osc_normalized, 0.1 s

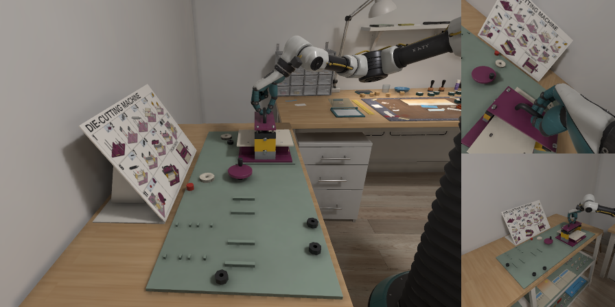R 478 -566 165, 2 2 -100, 88 -48 1, 7, tips 15 36 124, 23 58 125, 7 57 124, -10 43 56, -22 42 50. Base. Camera 974 222 455, -37 -82 -44, -90 43 -4

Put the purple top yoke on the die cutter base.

[-0.001, 0.003, -0.013, 0.000, 0.000, 0.000, 1.00, 0.000, 0.006, -0.006, -0.003, -0.006, -0.007, -0.002, -0.005, -0.007, 0.000, 0.000, 0.000, 0.000, 0.000, 0.000, 0.000, 0.000, 0.000]
